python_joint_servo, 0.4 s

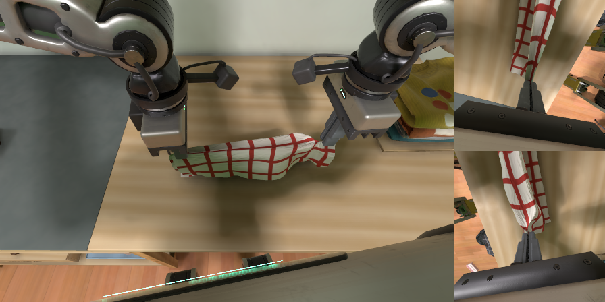R joints 99 69 -102 137 -90 85 -18, 303 -233 932, 0 1 -100, 100 -8 0, 2. L joints 109 20 -110 119 -80 70 0, 322 31 932, -1 -1 -100, -100 8 1, 2. Torso joints 397. Base. Head -10 58. Camera 108 -12 1255, 52 -9 -85, -17 -98 0
right.servo_j([1.728, 1.197, -1.783, 2.386, -1.577, 1.478, -0.309])
right.gripper.move(0.002)
left.servo_j([1.898, 0.344, -1.921, 2.072, -1.395, 1.216, -0.006])
left.gripper.move(0.002)
torso.move(0.397)
base.move(0.000, 0.000, 0.000)
head.move(-0.175, 1.013)

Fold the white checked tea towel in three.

right.servo_j([1.814, 1.110, -1.714, 2.291, -1.439, 1.559, -0.345])
right.gripper.move(0.000)
left.servo_j([1.969, 0.413, -1.867, 2.035, -1.281, 1.306, -0.100])
left.gripper.move(0.003)
head.move(-0.174, 1.012)
